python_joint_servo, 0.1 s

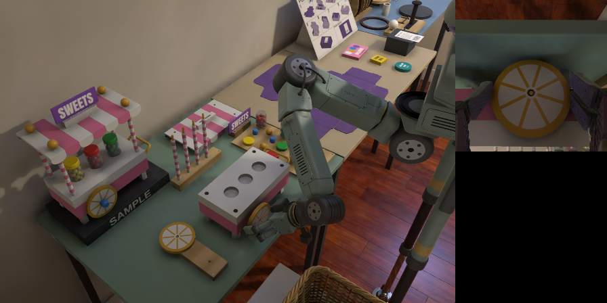R joints -9 116 -105 131 -104 100 -33, 521 311 52, 69 -13 -71, 18 98 0, 98. Torso joints 601. Base. Camera 237 963 936, 38 -65 -66, -87 -49 -3
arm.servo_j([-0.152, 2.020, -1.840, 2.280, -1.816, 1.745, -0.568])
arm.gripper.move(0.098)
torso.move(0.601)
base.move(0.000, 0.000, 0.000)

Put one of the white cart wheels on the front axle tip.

arm.servo_j([-0.139, 2.022, -1.841, 2.279, -1.824, 1.736, -0.580])
arm.gripper.move(0.089)
